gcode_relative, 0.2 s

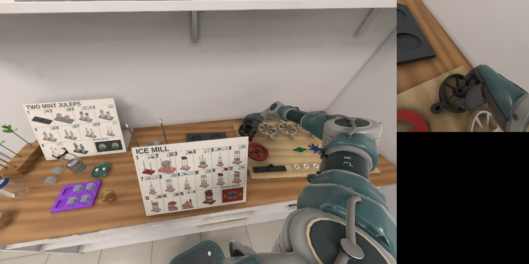R 553 -554 44, -1 6 -100, 98 18 0, 23, tips 15 20 124, 15 73 125, 6 44 74, -10 40 66, -22 39 60. Base. Head -23 46. Camera 127 -38 630, 64 -27 -72, -39 -92 0

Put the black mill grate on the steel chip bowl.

G91 G1 X0.1 Y0.0 Z-7.3
